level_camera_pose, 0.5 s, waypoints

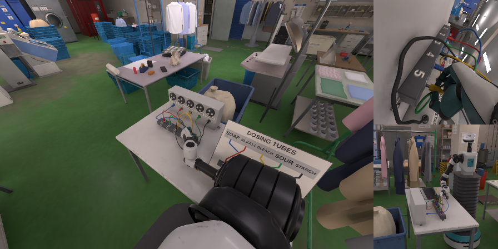R 41 634 575, 55 38 75, -81 0 59, 2, tips 17 34 106, 18 57 108, 6 46 62, -10 43 56, -22 42 51. Base. Head -49 44. Camera 1515, 0 70 72, 100 0 0
R510658394555538575419500559002t500500500i500500500m500500500r500500500l500500500 B500500500 E500500

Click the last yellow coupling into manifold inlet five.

R511659393555538574420500559000t503519489i504482489
